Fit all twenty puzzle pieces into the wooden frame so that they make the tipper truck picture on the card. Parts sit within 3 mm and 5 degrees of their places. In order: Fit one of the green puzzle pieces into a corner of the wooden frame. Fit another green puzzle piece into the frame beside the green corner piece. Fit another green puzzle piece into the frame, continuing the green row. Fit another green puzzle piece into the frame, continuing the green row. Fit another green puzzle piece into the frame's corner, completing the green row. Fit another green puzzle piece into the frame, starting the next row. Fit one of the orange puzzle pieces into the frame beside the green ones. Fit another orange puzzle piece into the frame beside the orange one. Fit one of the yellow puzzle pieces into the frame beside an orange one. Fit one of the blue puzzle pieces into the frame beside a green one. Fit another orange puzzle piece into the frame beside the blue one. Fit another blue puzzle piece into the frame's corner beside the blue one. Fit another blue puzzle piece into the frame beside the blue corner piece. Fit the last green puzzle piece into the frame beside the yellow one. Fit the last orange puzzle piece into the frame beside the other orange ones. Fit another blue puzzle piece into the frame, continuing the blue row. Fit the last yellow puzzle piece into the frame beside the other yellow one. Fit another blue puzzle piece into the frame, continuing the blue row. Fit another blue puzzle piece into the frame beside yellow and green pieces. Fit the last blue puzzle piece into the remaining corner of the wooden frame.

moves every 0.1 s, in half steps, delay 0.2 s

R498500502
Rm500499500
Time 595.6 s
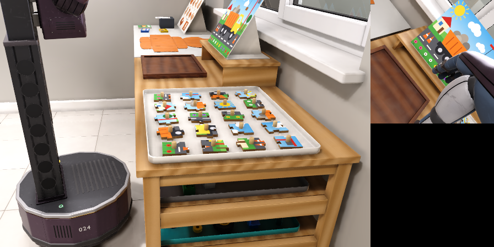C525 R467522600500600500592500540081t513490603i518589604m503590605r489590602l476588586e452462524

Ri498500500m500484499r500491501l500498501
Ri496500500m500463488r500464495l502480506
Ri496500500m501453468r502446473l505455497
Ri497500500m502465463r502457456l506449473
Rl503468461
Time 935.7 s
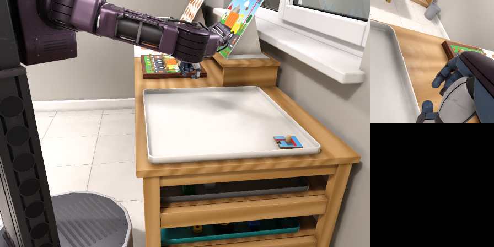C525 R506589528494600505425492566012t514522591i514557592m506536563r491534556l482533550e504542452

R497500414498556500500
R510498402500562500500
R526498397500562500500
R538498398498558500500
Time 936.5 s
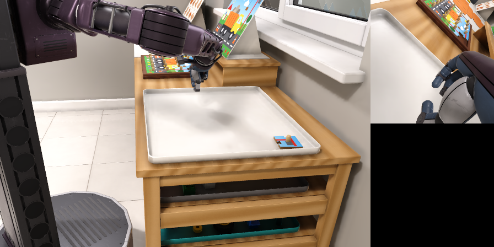C525 R512589495500600505487495599012t514522591i514557592m506536563r491534556l482533550e490528413

R573500414498540500500
R575500419498538500500
R577500419496538500500
R579500421496536500500
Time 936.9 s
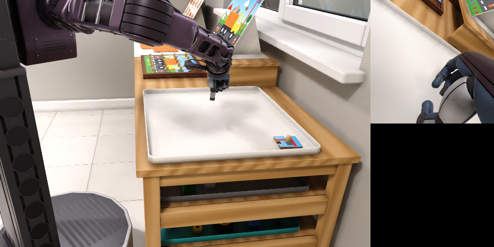C525 R526589476501600505519495598012t514522591i514557592m506536563r491534556l482533550e483521406

R579498423498534500500
R581498425498532500500
R583500427498530500500
R585504429498530500500
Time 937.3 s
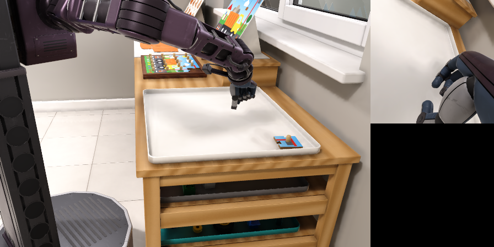C525 R543589460501600503543497590012t514522591i514557592m506536563r491534556l482533550e482521405

R582508433496528500500
R578512437496526500500
R567516448498522500500
R553518459498518500500
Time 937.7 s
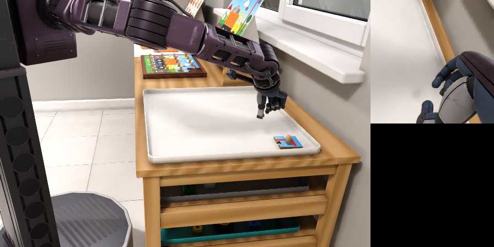C525 R560589445501600502561498579012t514522591i514557592m506536563r491534556l482533550e486525409

R536522474496512500500
R523522483496506500500
R510514495498504500500
R502504500
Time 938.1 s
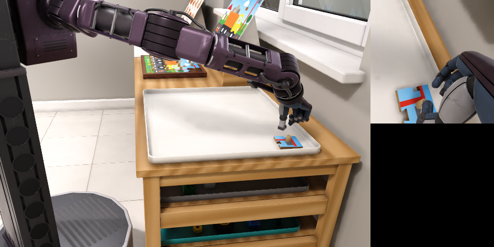C525 R571593436500600501571499571012t514522591i514557592m506536563r491534556l482533550e492532417

hold
hold
hold
hold
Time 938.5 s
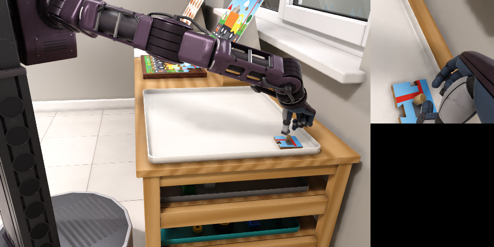C525 R573595435500600500572500570012t514522591i514557592m506536563r491534556l482533550e494534419

R498498504
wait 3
R498508502
R498518502t500501500i500499500
R500526502t500503499i500497499m500500499r500500499
